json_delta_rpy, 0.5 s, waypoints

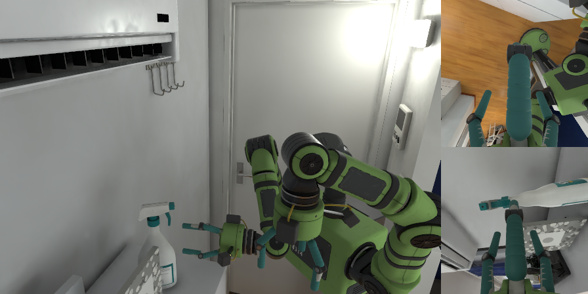R 492 -83 195, 78 -62 0, -25 -32 -92, 70. L 404 213 284, 0 0 -100, 0 -100 0, 102. Camera 747 557 707, -45 -82 -36, -88 48 1

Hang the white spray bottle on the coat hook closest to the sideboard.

{"right": {"position": {"x": 28.8, "y": -22.0, "z": -13.1}, "rotation": {"roll": 0.5, "pitch": 0.0, "yaw": -1.9}}, "left": {"position": {"x": 0.0, "y": 0.1, "z": -0.1}}}
